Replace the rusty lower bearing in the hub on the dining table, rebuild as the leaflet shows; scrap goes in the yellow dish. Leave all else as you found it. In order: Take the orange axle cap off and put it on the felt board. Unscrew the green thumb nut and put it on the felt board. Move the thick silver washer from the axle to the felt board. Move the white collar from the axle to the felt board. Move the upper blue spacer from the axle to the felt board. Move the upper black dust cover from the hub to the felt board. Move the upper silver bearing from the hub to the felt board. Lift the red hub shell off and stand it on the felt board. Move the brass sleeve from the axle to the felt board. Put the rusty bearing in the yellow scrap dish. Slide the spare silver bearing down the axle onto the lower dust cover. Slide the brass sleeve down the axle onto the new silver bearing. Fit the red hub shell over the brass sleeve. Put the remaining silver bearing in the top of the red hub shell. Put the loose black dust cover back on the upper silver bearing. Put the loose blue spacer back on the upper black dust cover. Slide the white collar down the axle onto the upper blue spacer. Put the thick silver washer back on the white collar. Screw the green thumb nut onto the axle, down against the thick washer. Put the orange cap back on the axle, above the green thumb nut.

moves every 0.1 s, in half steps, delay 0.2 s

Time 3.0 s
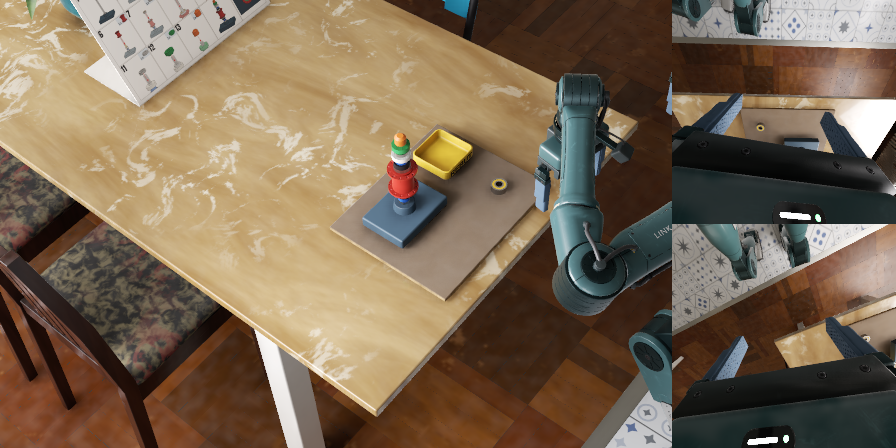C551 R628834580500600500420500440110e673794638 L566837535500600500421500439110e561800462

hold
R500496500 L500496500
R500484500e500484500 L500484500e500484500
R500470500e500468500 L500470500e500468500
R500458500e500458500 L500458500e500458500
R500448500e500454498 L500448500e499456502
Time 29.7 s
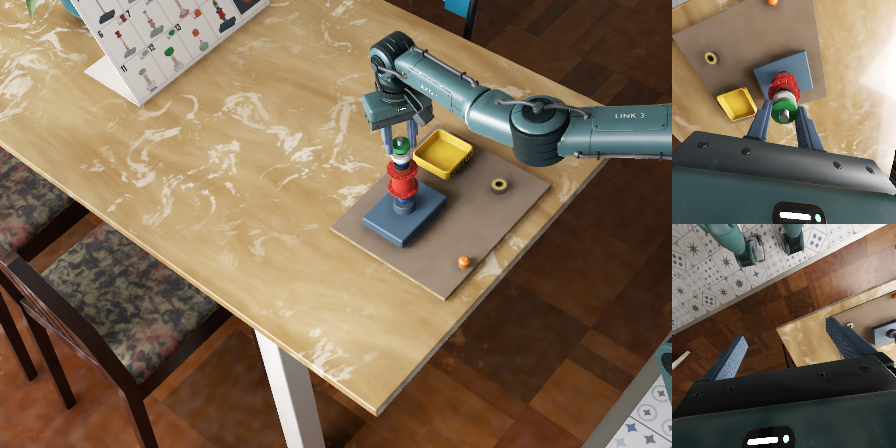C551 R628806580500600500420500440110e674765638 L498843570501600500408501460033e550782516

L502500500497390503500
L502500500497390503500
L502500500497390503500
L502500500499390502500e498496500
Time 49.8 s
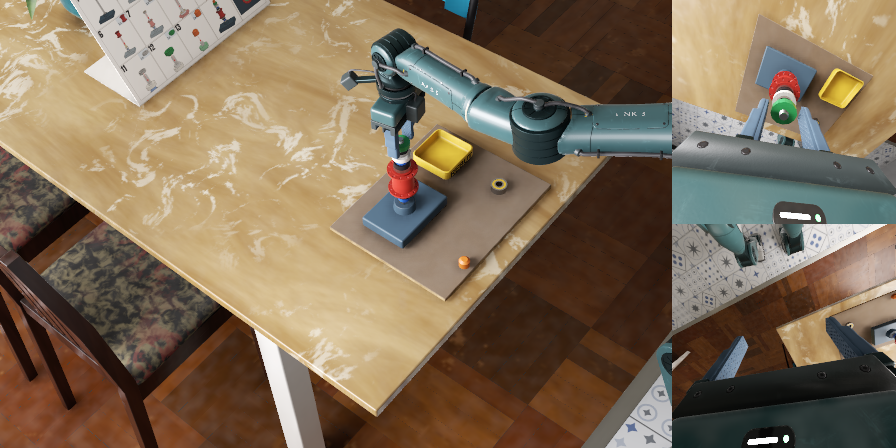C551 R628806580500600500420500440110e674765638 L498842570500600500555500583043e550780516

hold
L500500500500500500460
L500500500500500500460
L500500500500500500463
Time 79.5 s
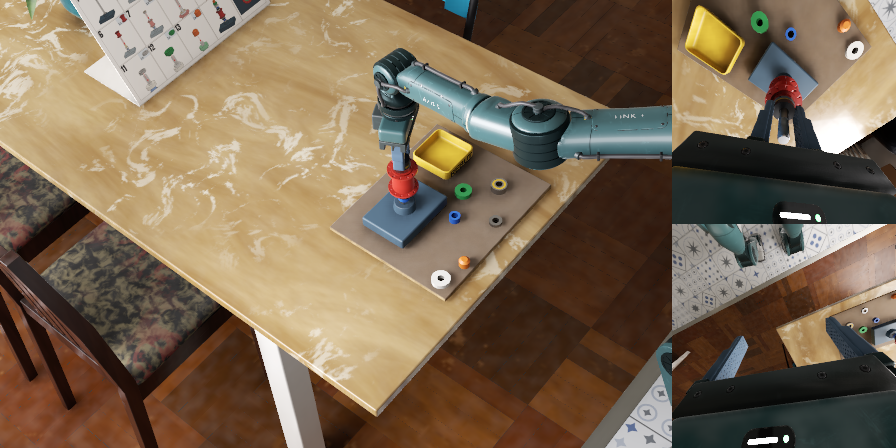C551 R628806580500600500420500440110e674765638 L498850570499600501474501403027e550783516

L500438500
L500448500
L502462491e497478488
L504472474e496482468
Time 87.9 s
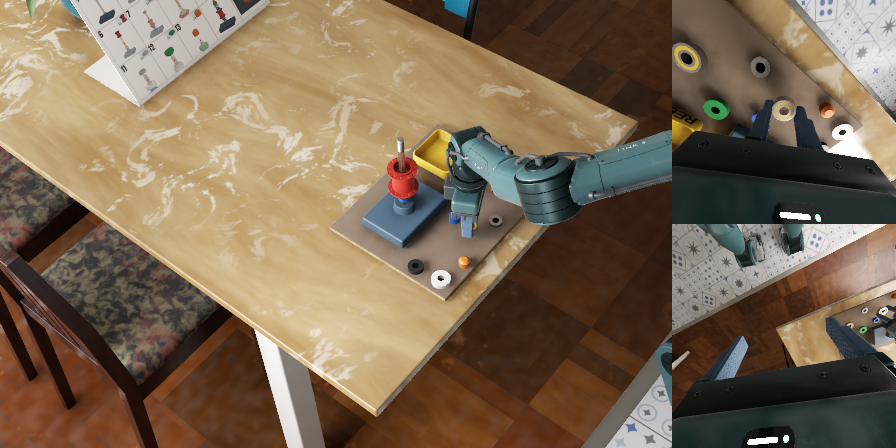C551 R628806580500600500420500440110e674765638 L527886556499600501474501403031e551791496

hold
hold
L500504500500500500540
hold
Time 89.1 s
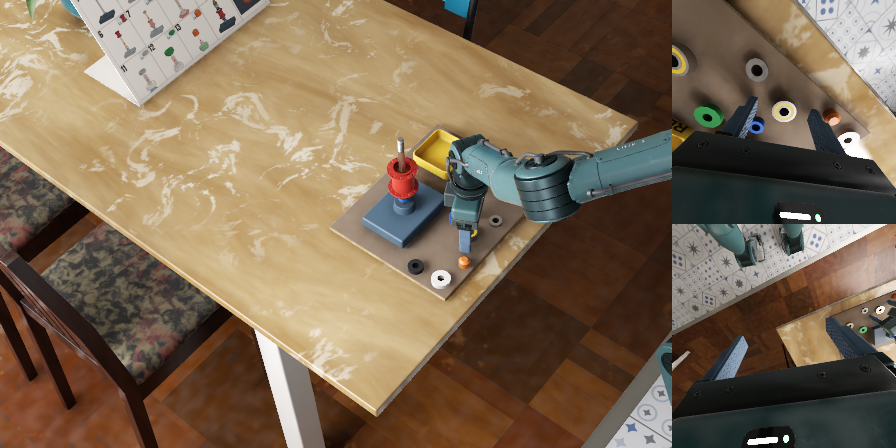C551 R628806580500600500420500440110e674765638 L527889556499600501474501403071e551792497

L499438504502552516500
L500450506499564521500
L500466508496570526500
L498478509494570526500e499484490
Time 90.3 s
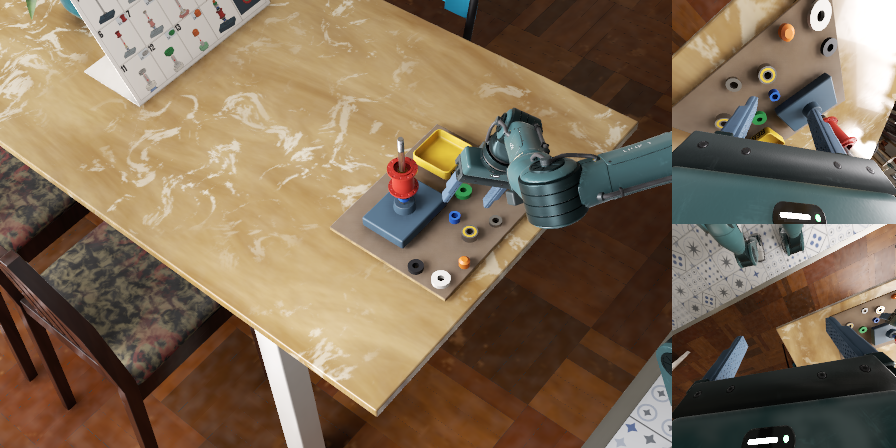C551 R628806580500600500420500440110e674765638 L525868559458590512409458498071e551782487

L489492507469558533500
L489494505465556534500
L487494507463556534500
L487494507459554535500
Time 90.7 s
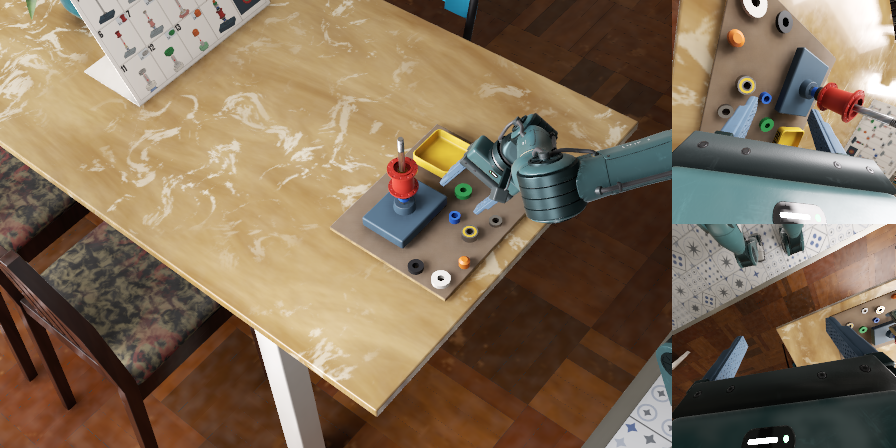C551 R628806580500600500420500440110e674765638 L523867561443581516433443547071e550781489

L485494508457550536500
L485496512456548536500e498510523
L482498511454546537500e499514521
L479500514452544537500e501520518
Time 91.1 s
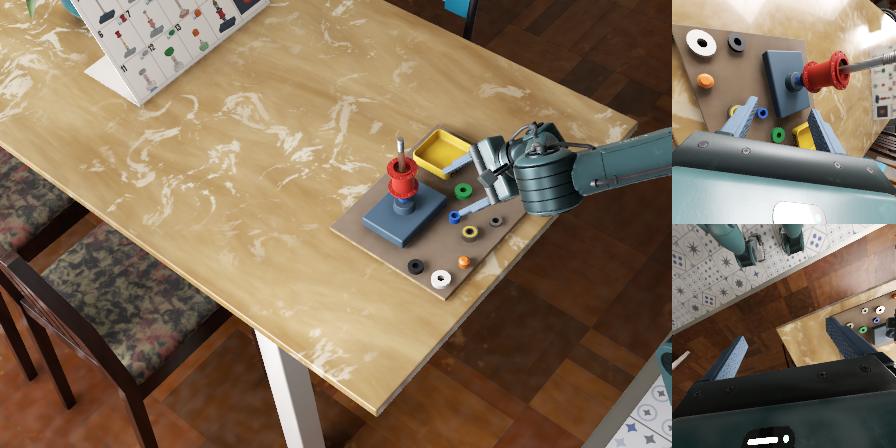C551 R628806580500600500420500440110e674765638 L520865562430569519475451584071e550782493

L469502516454540537500e500516525
L446502522460532531500e500514525
L422500526471522522500e500512525
L421500522485512512500e501510518
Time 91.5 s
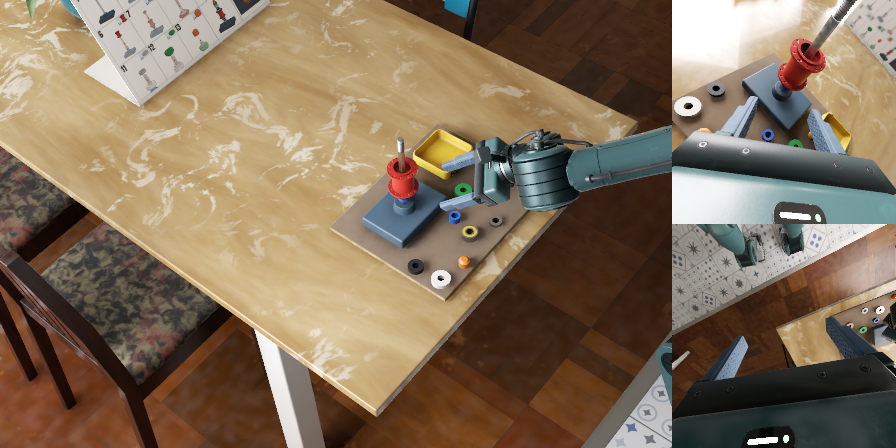C551 R628806580500600500420500440110e674765638 L515865565419555522515483597071e550785498

L433500519495504503500e500502516
L452500512
L471498509
L486500503
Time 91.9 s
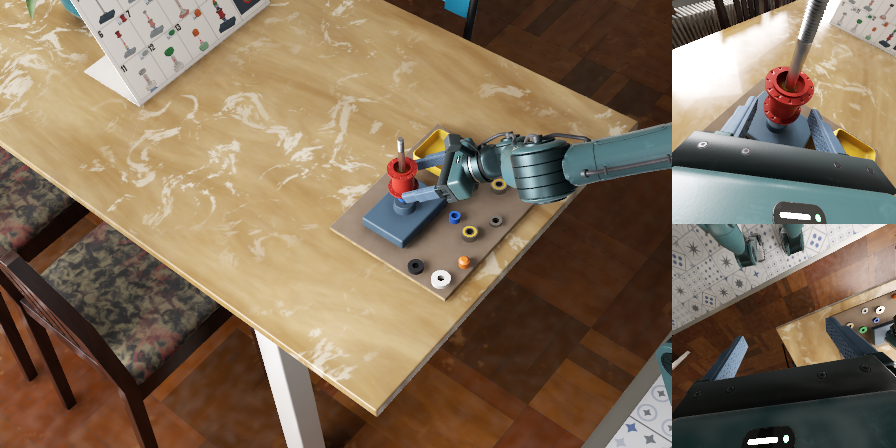C551 R628806580500600500420500440110e674765638 L499866570416549523526500597071e550787502

hold
hold
hold
hold
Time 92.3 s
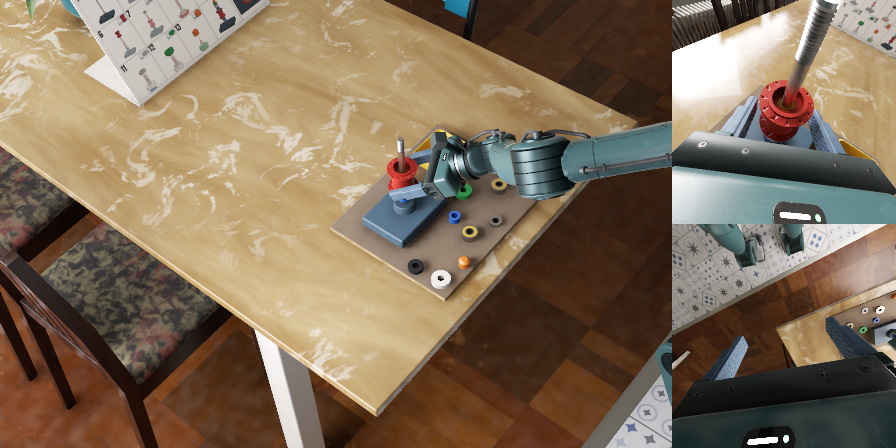C551 R628806580500600500420500440110e674765638 L495865572416549523526499597071e550788504

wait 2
L500500500500500500460
L500500500500500500460
L500500500500500500460
L500500500500500500460
L500500500500500500460
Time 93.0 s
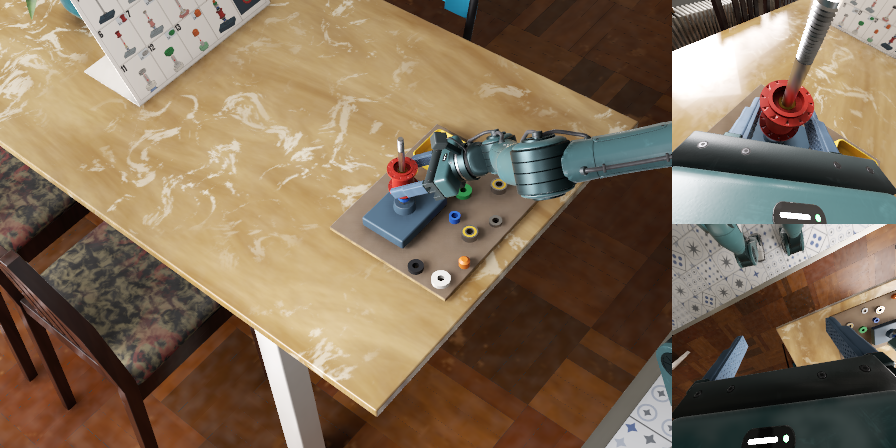C551 R628806580500600500420500440110e674765638 L495865572416549523526499597054e550788504

L500500500500500500460
hold
hold
L500496500
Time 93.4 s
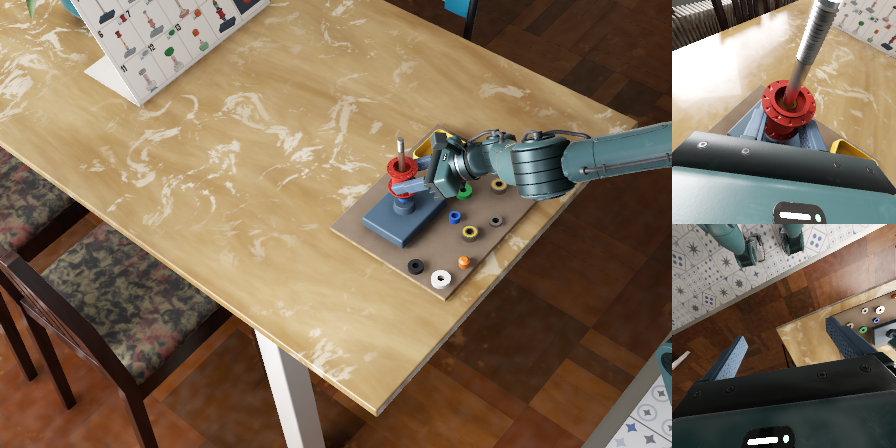C551 R628806580500600500420500440110e674765638 L495865571416549523526499597038e550788504

L500488498
L500472498
L500454500
L500434502
L500414500
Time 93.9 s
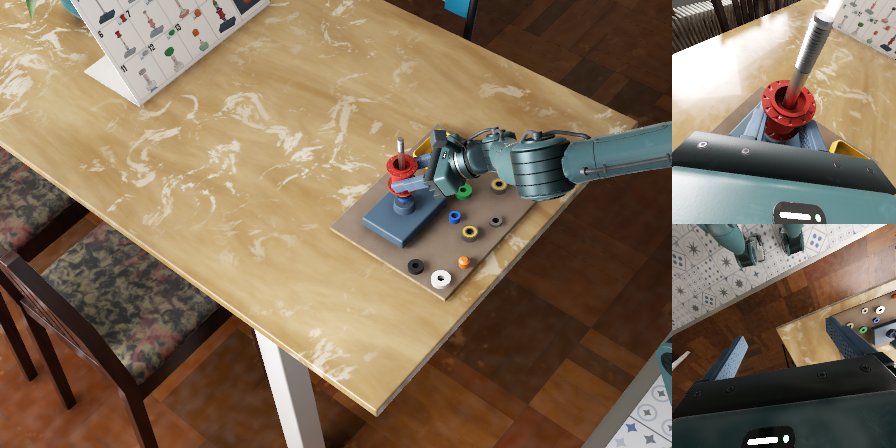C551 R628806580500600500420500440110e674765638 L495863571416549523526499597038e550786502

L500402500
L500400500e501458465
L500410500e501462473
L500426500
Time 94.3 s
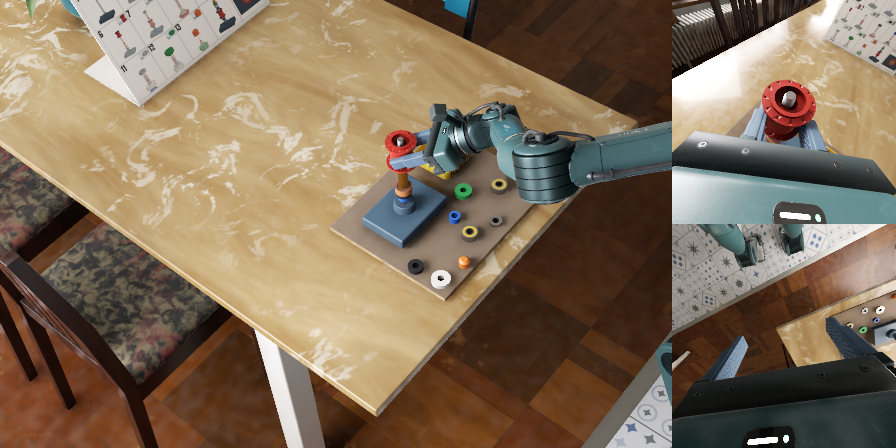C551 R628806580500600500420500440110e674765638 L495845571416549523526499597038e549779495

L504446493
L512462481
L526480464
L543498444
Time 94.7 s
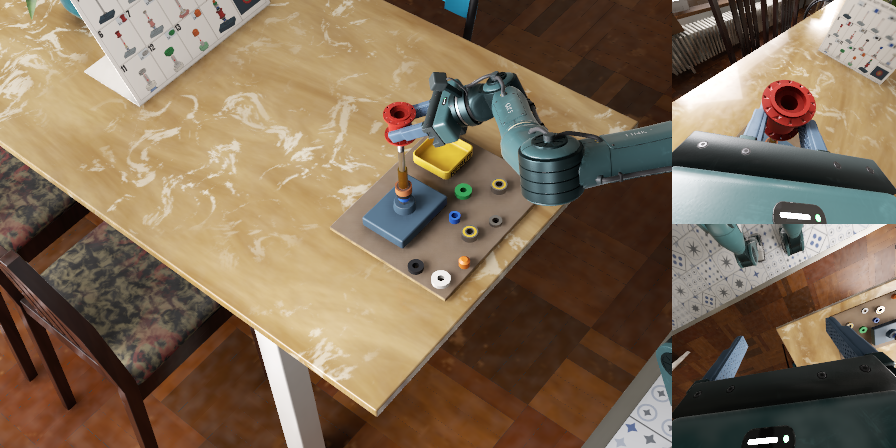C551 R628806580500600500420500440110e674765638 L496829570416549523526499597038e550772489

L549520434
L546548437
L535572452
L523588469
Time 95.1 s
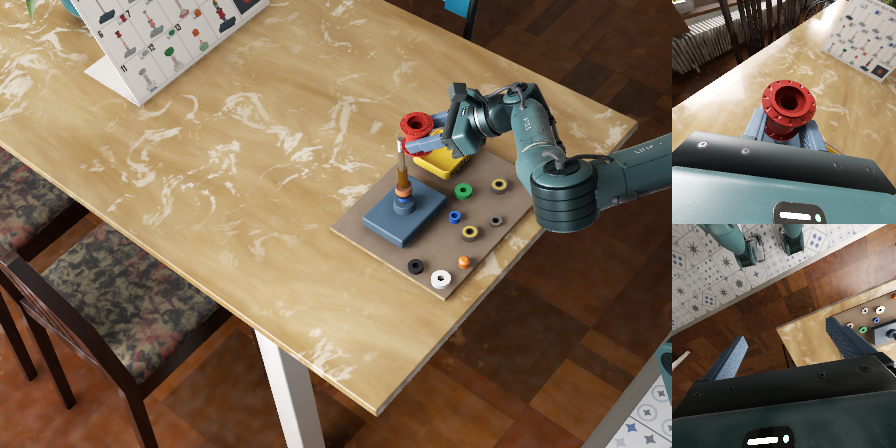C551 R628806580500600500420500440110e674765638 L504828559416549523526499596038e553773477

L514596482
L508600490
L505598495
L503596497
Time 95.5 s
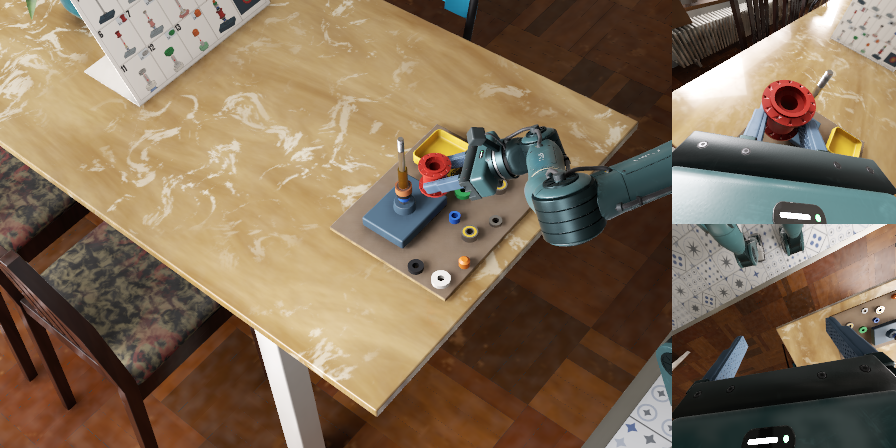C551 R628806580500600500420500440110e674765638 L509846552416549523526500597038e554778476

L501584498
L502566500
L502544500
L502522500
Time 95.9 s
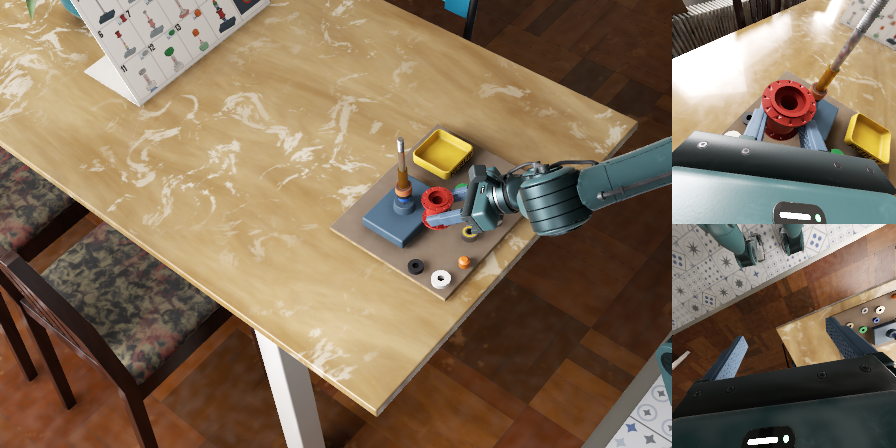C551 R628806580500600500420500440110e674765638 L510867551416549523526500597038e552786486

L500506500
L500500500
hold
hold
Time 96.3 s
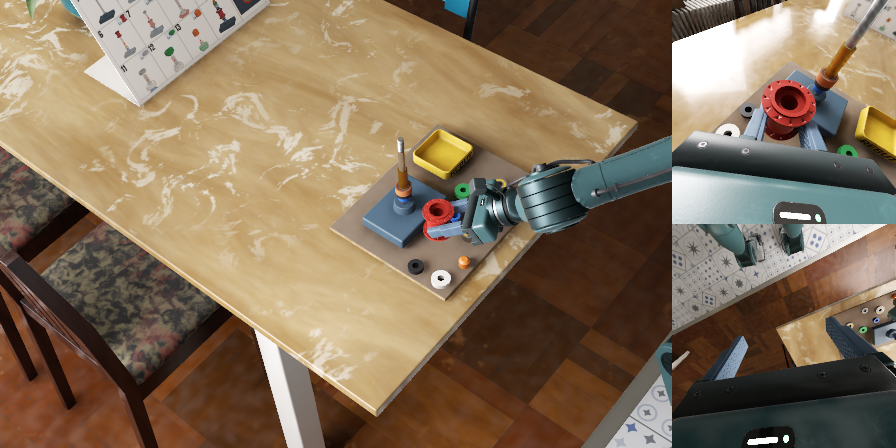C551 R628806580500600500420500440110e674765638 L510874551416549523526499597038e551789490

L500522498
L500544498
L502552500
L502548500
L500534500
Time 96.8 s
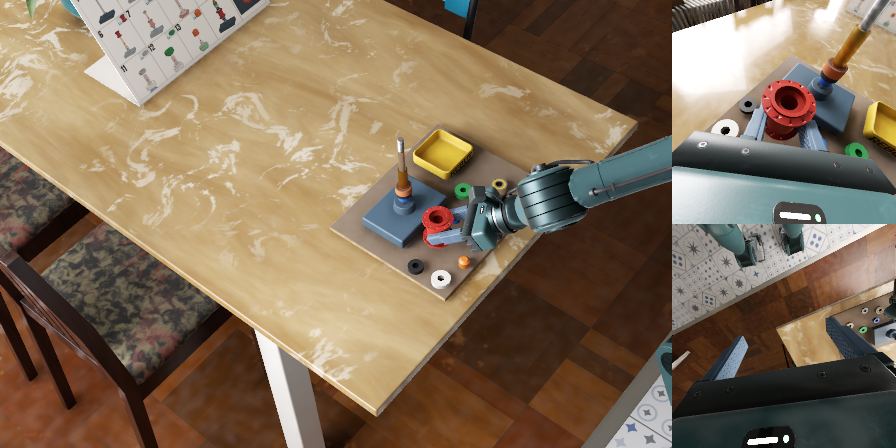C551 R628806580500600500420500440110e674765638 L510880551416549523526500597038e552792492

L500516500
L500504500
hold
hold
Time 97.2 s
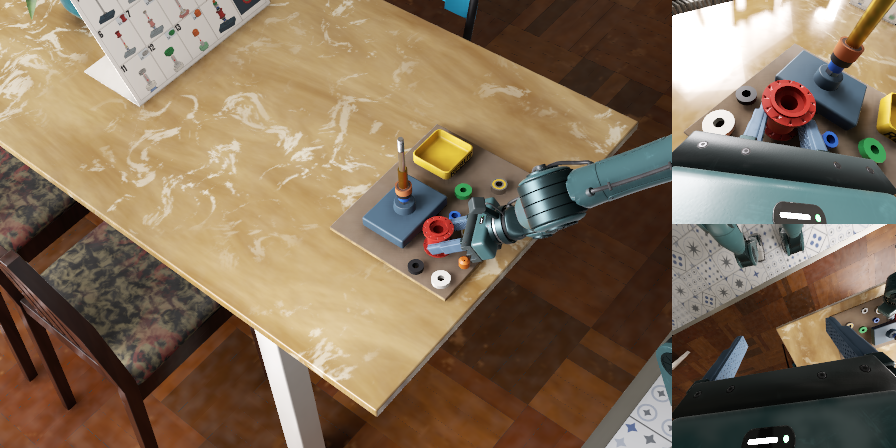C551 R628806580500600500420500440110e674765638 L510886551416549523526499597038e552797496

L500502500500500500531
hold
L500502500
hold
hold
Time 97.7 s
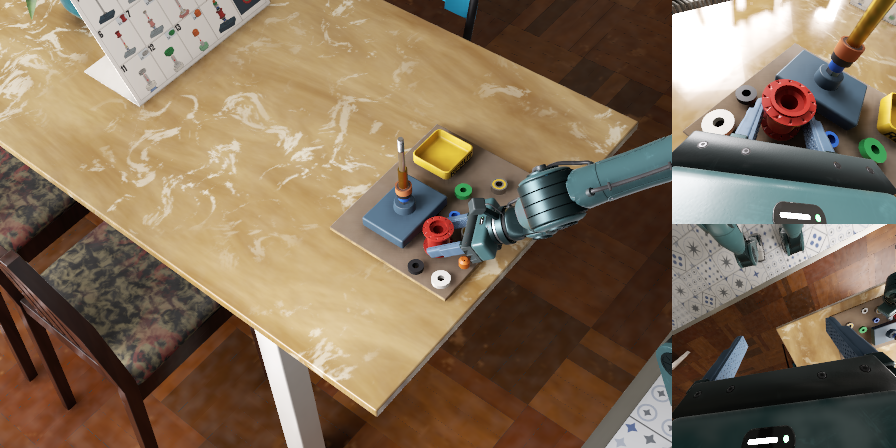C551 R628806580500600500420500440110e674765638 L510886551416549523526499597055e553797496

hold
L500488500
L502464500
L502438501500500498500
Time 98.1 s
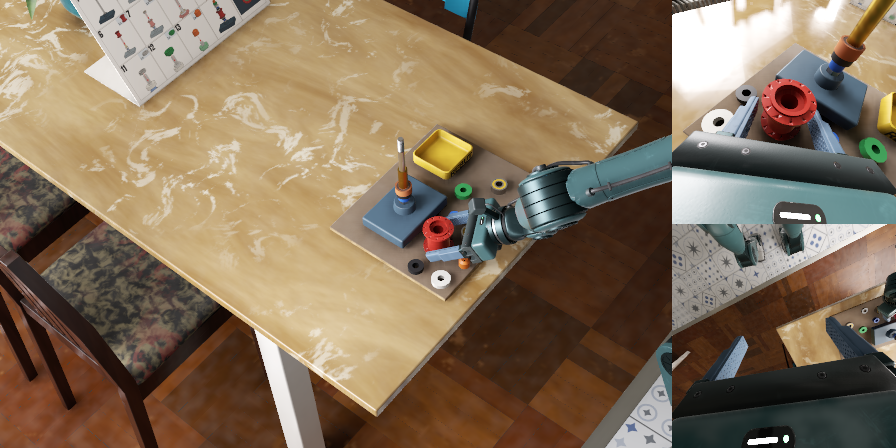C551 R628806580500600500420500440110e674765638 L510886551416549523526499597069e553797496

L505418503
L517410508499500496500
L535412518498500492500
L535438539497500486500
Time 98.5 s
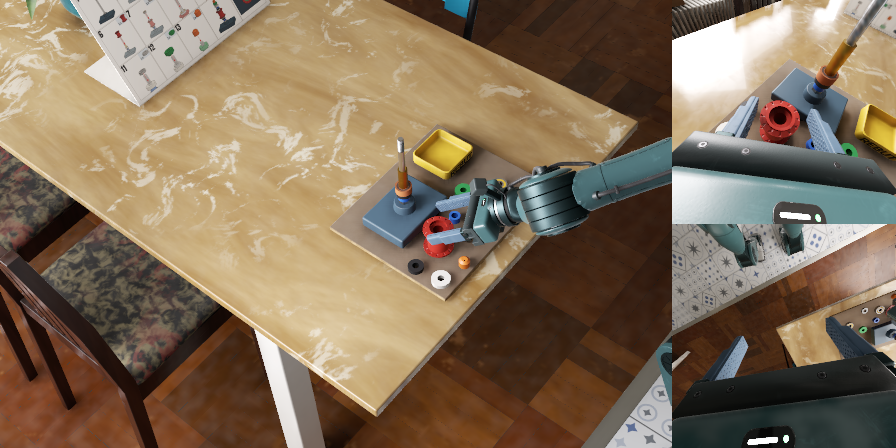C551 R628806580500600500420500440110e674765638 L511871551417550523526499597069e552790489

L516480564495500481500
L481504571493500481500
L439506559497500488500
L418502542499500494500
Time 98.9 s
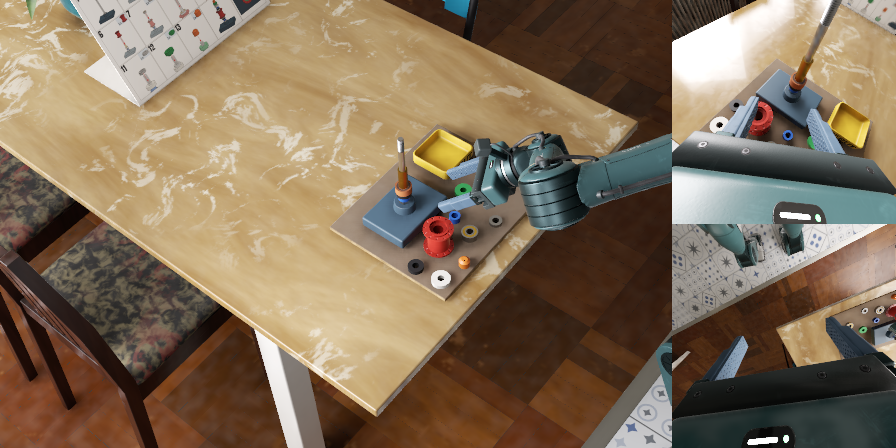C551 R628806580500600500420500440110e674765638 L516861561423560521526499596069e551784487

L423500528
L440500517
L459500510
L478498503
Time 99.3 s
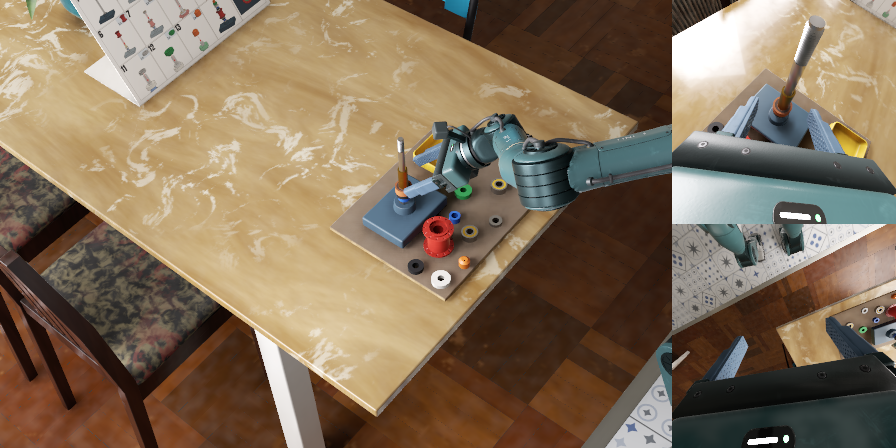C551 R628806580500600500420500440110e674765638 L500862570426564520526500597069e550784496

L492498502
L498500500
hold
hold
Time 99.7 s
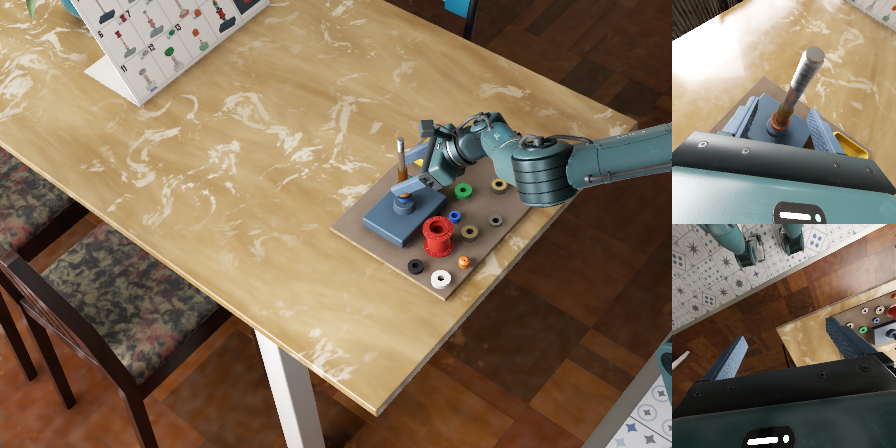C551 R628806580500600500420500440110e674765638 L496862571426564520526500597069e549784498

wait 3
L500500500500500500460
L500500500500500500460
L500500500500500500460
L500500500500500500460
L500500500500500500460
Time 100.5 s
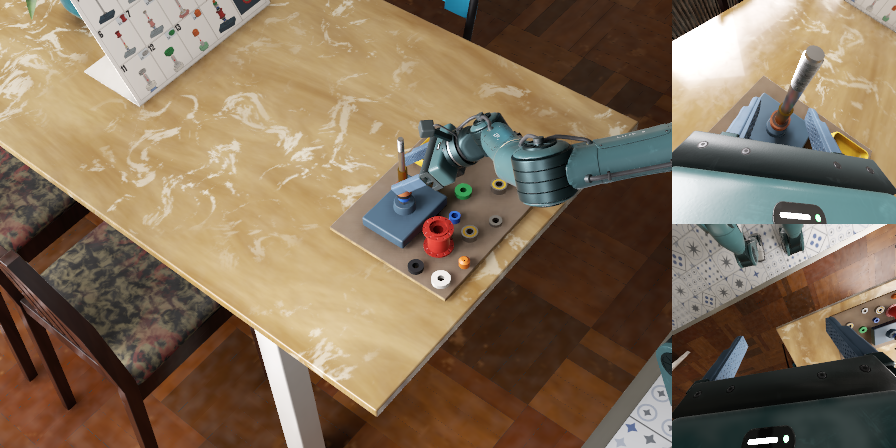C551 R628806580500600500420500440110e674765638 L496862571426564520526500597058e549784498

L500500500500500500460
hold
hold
hold
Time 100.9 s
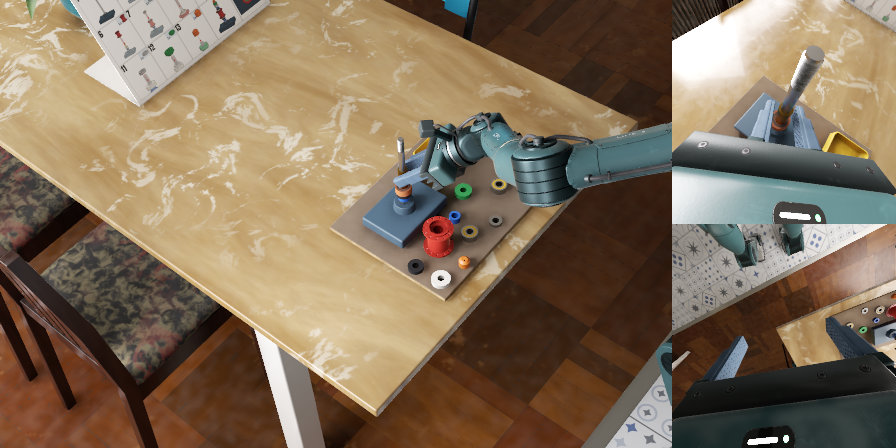C551 R628806580500600500420500440110e674765638 L496862571426564520526500597022e549784498

hold
L500494500
L500484500
L500468500
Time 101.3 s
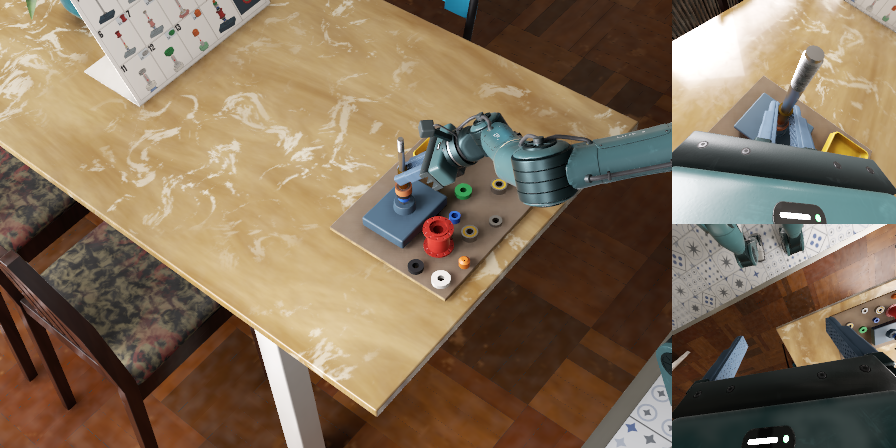C551 R628806580500600500420500440110e674765638 L496862571426564520526500597017e549784498

L500450500
L500432500
L500420500
L500414500
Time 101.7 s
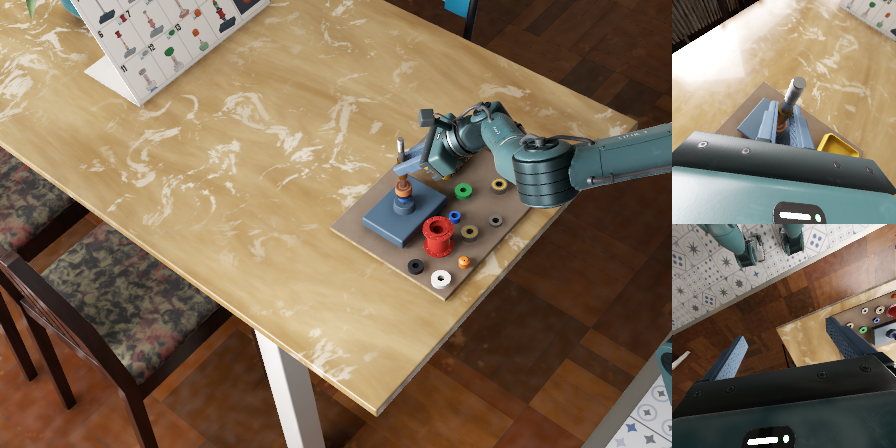C551 R628806580500600500420500440110e674765638 L496853571426564521526500597017e549782496

L500412500
L500420500e501470481
L500434500
L508452500500498500500
